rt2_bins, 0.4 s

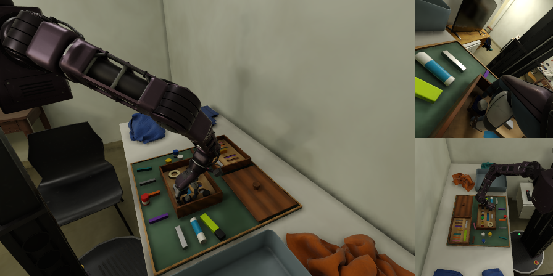R 283 -325 39, 0 -1 -100, -92 40 0, 29, tips 13 11 105, 13 68 106, 5 36 60, -8 34 53, -18 33 47. Base. Camera -45 -729 573, 64 59 -49, 66 -75 -3

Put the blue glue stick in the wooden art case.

0 120 113 161 120 133 128 165 128 128 128 128 128 128 128 128 128 128 128 129 128 127 129 128 128 128
